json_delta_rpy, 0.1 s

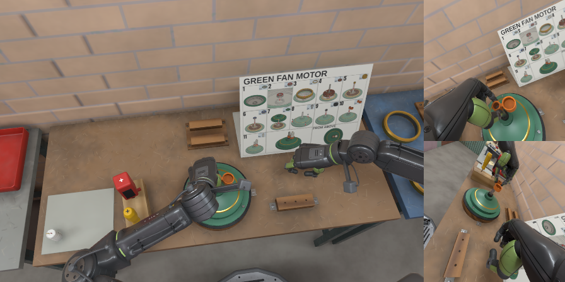R 448 -135 915, -1 0 -100, 35 94 0, 7, tips 18 31 106, 18 63 108, 7 43 74, -9 40 66, -21 39 60. L 449 119 959, 6 -26 -96, -100 -9 -4, 8, tips 16 -31 124, 16 -63 125, 6 -45 63, -10 -43 56, -22 -42 51. Base. Camera 139 171 1799, 45 -6 -89, -13 -99 0

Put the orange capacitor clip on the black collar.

{"left": {"position": {"x": 0.0, "y": -0.1, "z": -8.7}, "grip": 0.00, "thumb": {"thumb_x": 0.2, "thumb_y": -4.6, "thumb_z": -3.0}, "index": {"index_x": 1.3, "index_y": 4.6, "index_z": -3.4}}}
